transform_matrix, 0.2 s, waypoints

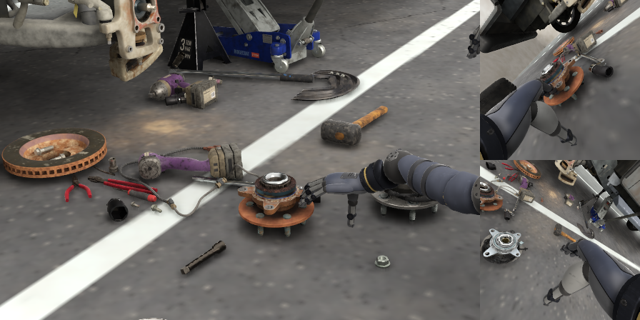R 592 -241 365, 0 0 -100, 100 0 0, 96, tips 15 -12 123, 21 106 124, 4 106 125, -13 107 122, -28 104 102. L 747 178 64, 33 13 -93, -87 -34 -36, 96, tips 15 12 123, 16 -100 126, 4 -106 125, -13 -107 122, -28 -104 102. Camera -195 1280 853, 68 -60 -41, -68 -73 -5
right matrix: 0.001 1.000 0.000 0.592 1.000 -0.001 0.000 -0.241 0.000 0.000 -1.000 0.365; gripper: 0.096; thumb: 0.015 -0.012 0.123; index: 0.021 0.106 0.124; middle: 0.004 0.106 0.125; ring: -0.013 0.107 0.122; little: -0.028 0.104 0.102
left matrix: 0.364 -0.869 0.334 0.747 -0.931 -0.339 0.135 0.178 -0.004 -0.360 -0.933 0.064; gripper: 0.096; thumb: 0.015 0.012 0.123; index: 0.016 -0.100 0.126; middle: 0.004 -0.106 0.125; ring: -0.013 -0.107 0.122; little: -0.028 -0.104 0.102

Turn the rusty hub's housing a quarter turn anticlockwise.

right matrix: 0.001 1.000 0.000 0.592 1.000 -0.001 0.000 -0.241 0.000 0.000 -1.000 0.364
left matrix: 0.342 -0.879 0.333 0.754 -0.940 -0.319 0.124 0.162 -0.003 -0.356 -0.935 0.065; index: 0.024 -0.101 0.126
